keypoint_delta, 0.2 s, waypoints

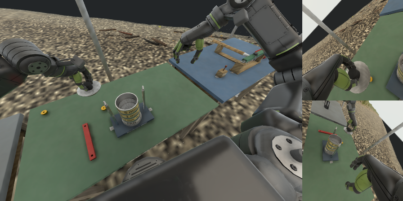R 150 239 411, 0 100 0, -99 0 17, 47, tips 15 16 124, 24 78 125, 7 77 126, -10 40 66, -22 39 60. L -297 326 343, 0 100 1, 6 1 -100, 29, tips 15 -25 124, 24 -69 125, 6 -69 125, -10 -42 56, -22 -41 51. Base. Head -22 52. Camera 1294, 0 79 61, 100 0 0

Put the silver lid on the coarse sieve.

R499500500497501501506501500t500501500i500499500m500499500r500500499l501500499 L548474487503501515501501484t501486497i499507498m500505499r501500500l500500500 B500500499 E501500
